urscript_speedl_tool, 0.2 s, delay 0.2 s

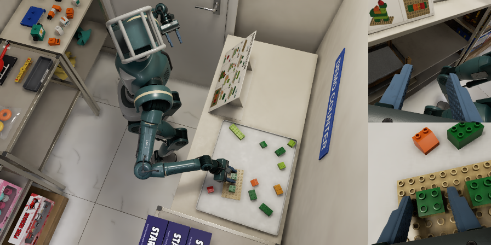R 172 1710 431, 69 71 -14, -19 -1 -98, 46. L -124 1598 1194, 38 47 -80, -90 0 -43, 46. Base. Camera 1741, -4 92 40, 100 5 0

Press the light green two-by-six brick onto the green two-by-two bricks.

speedl(in_tool([0.070, -0.120, -0.074, 0.30, 0.04, -0.26]), a=5) # right
rq_move(94) # right
speedl(in_tool([0.000, 0.000, 0.000, 0.00, 0.00, 0.00]), a=5) # left
rq_move(148) # left
set_base([0.000, 0.000, 0.00])
